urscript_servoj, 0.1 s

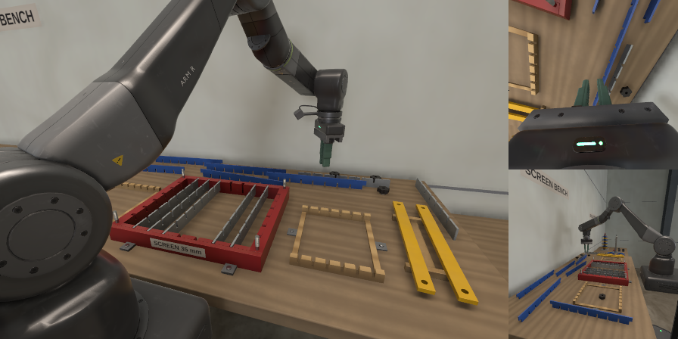R joints 18 58 53 0 70 -130, 668 -260 97, 0 1 -100, 93 38 0, 15. Torso joints 495. Base. Camera -61 -279 345, 88 30 -36, 31 -95 -2
servoj([0.3076, 1.0132, 0.9175, 0.0069, 1.2148, -2.2694])
rq_move(221)
set_torso([0.495])
set_base([0.000, 0.000, 0.0000])

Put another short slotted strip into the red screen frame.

servoj([0.3644, 1.1514, 0.6427, 0.0021, 1.3448, -2.1148])
set_base([0.000, 0.000, 0.0001])
